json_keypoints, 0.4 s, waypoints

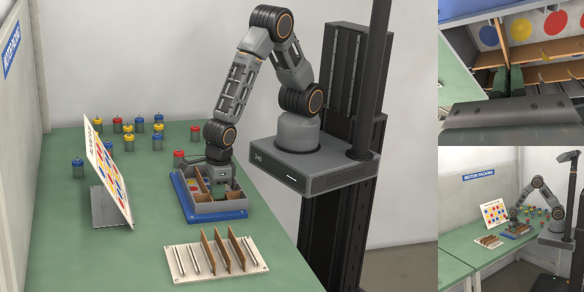R 431 89 44, 0 -1 -100, -32 -95 0, 5. Base. Camera 1176 1202 770, -51 -76 -40, -84 54 3
{"arm": {"points": [431.4, 89.4, 163.6, 435.5, 100.8, 43.5, 427.5, 76.8, 43.6]}, "base": [0.0, 0.0, 0.000]}

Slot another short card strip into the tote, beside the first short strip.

{"arm": {"points": [431.1, 89.5, 163.3, 437.4, 106.7, 43.2, 425.5, 70.9, 43.3]}}
